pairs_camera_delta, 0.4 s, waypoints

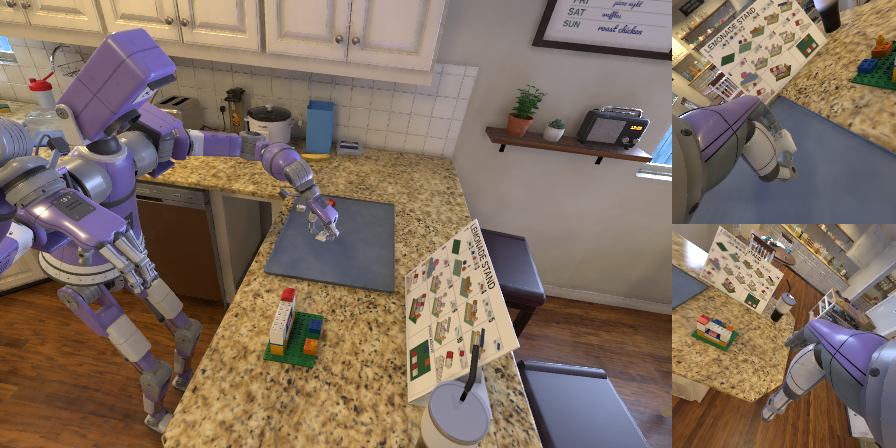R -344 69 535, -7 81 58, 97 20 -15, 96, tips 15 -12 123, 21 106 124, 4 106 125, -13 107 122. L -43 45 1105, -5 84 55, -87 -30 39, 16, tips 18 -25 107, 17 -67 107, 6 -45 63, -10 -43 56. Base. Camera 782, 8 -81 -58

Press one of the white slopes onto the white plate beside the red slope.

R: position x=+0 y=+0 z=+0 | L: position x=-28 y=+38 z=-92 rotation rx=+0.3 ry=-6.5 rz=-3.6 grip=-15 thumb thumb_x=-1 thumb_y=-8 thumb_z=-4 index index_x=+2 index_y=+9 index_z=-3 middle middle_x=+0 middle_y=+0 middle_z=+0 ring ring_x=+0 ring_y=+0 ring_z=+0 | base forward=+0 left=+0 turn_left=+0.0
